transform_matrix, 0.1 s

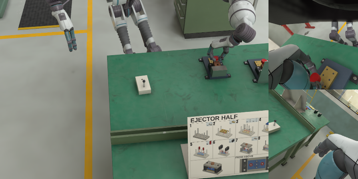R 541 -606 264, 0 0 -100, 100 0 0, 119, tips 21 -14 152, 30 130 154, 6 130 155. L 831 181 84, 1 -1 -100, 69 72 0, 14, tips 28 -42 152, 33 -84 155, 8 -69 152. Base. Camera 1982 -799 1326, -65 25 -72, 39 92 -2
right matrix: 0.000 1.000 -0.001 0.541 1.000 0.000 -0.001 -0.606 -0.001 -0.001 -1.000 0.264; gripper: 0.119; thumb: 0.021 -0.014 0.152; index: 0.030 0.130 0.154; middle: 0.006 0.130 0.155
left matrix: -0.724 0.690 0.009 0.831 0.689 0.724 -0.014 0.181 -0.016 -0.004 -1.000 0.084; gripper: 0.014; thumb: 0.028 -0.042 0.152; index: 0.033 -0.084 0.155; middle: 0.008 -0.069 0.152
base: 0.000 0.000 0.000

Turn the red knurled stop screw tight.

right matrix: 0.000 1.000 0.001 0.540 1.000 0.000 0.001 -0.605 0.001 0.001 -1.000 0.264
left matrix: -0.449 0.894 0.006 0.827 0.894 0.449 0.001 0.181 -0.002 0.006 -1.000 0.084; gripper: 0.000; thumb: 0.023 -0.070 0.141; index: 0.031 -0.063 0.149; middle: 0.008 -0.063 0.149
